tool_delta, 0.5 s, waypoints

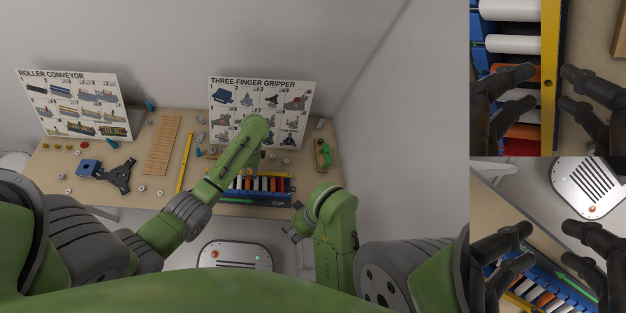R 194 654 106, 0 100 0, -77 0 -64, 26, tips 18 -21 146, 18 21 147, -18 21 146, -18 -21 146. L 56 743 333, -1 99 -10, 8 11 99, 22, tips 18 19 146, 18 -19 146, -18 -19 146, -18 19 146. Base. Camera 815, 0 88 47, 100 0 0

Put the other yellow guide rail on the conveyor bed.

R500500500500500500499t500500500i500500500m500499500r500501500 L565505458497500459501t500500500i500500500m500500500r500500500 B500500500
